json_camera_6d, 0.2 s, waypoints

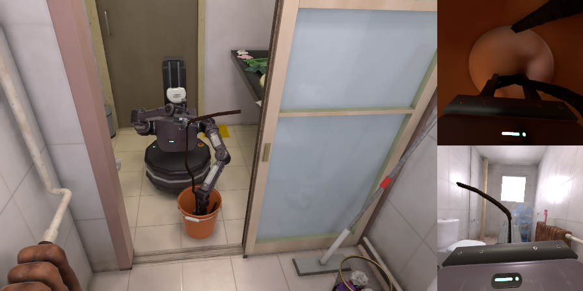R -140 -97 1273, 24 27 -93, -96 -7 -27, 4. L -126 537 1909, -12 80 59, 86 38 -34, 52. Camera 1556, 4 -83 -56
{"right": {"position": [-0.140, -0.097, 1.273], "rotation": [0.132, -0.962, -0.240, -0.961, -0.065, -0.267], "gripper": 0.004}, "left": {"position": [-0.126, 0.537, 1.909], "rotation": [0.495, -0.470, 0.731, 0.861, 0.379, -0.339], "gripper": 0.052}}

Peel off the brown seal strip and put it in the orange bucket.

{"right": {"position": [-0.140, -0.097, 1.273], "rotation": [0.133, -0.962, -0.240, -0.962, -0.067, -0.265], "gripper": 0.000}, "left": {"position": [-0.126, 0.538, 1.912], "rotation": [0.492, -0.473, 0.730, 0.862, 0.381, -0.334], "gripper": 0.052}}
